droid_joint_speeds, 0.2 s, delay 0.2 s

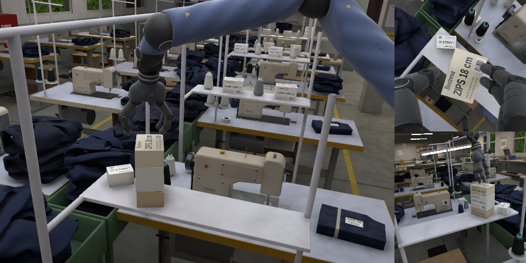R joints -21 136 -8 79 -67 33 -78, 644 -893 255, -3 -27 -96, -99 12 0, 85, tips 0 -55 177, 15 50 179, -15 54 178. Torso joints 735. Camera 996 72 670, -45 -81 -38, -88 47 5

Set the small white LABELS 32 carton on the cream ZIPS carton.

[0.00, -0.01, -0.12, -0.12, 0.24, 0.19, -0.70, 0.53, 0.000, 0.025, 0.004, 0.000, -0.033, -0.005, 0.000, -0.047, 0.000, 0.000]
